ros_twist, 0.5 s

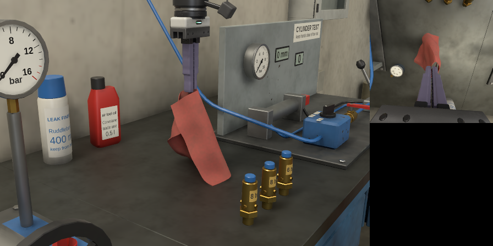R 455 73 195, 0 0 -100, 0 100 0, 2. Camera -49 746 361, 59 -76 -28, -79 -61 0

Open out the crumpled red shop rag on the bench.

twist: {linear: {x: 0.059, y: 0.087, z: -0.020}, angular: {x: 0.00, y: 0.00, z: 0.00}}
gripper: {position: 0.000}
